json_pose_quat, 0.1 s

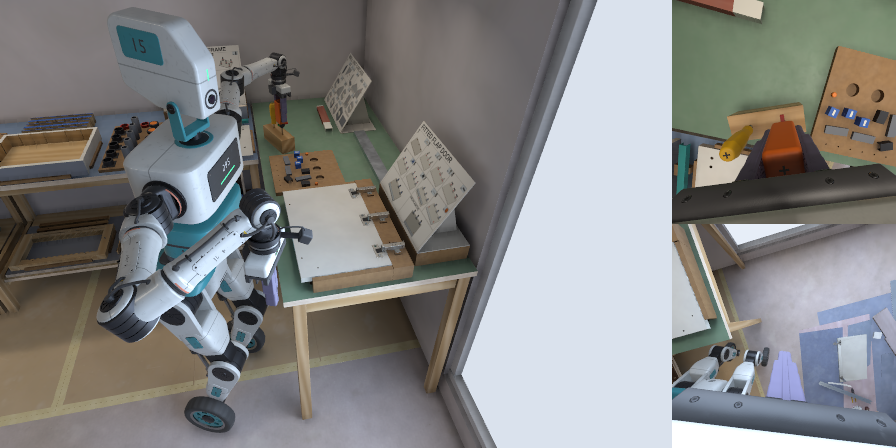R 379 -339 279, 0 0 -100, 0 -100 0, 0. L 42 823 141, -1 0 -100, 71 -71 0, 42. Base. Camera 636 -933 1028, -14 76 -64, 98 19 1
{"right": {"position": [0.379, -0.339, 0.279], "rotation": [0.001, 1.000, 0.000, 0.001], "gripper": 0.000}, "left": {"position": [0.042, 0.823, 0.141], "rotation": [0.001, 0.924, 0.382, -0.004], "gripper": 0.042}, "base": [0.000, 0.000, 0.000]}

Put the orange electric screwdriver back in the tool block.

{"right": {"position": [0.379, -0.340, 0.279]}, "left": {"position": [0.042, 0.822, 0.128], "rotation": [0.000, 0.924, 0.382, -0.004], "gripper": 0.001}}
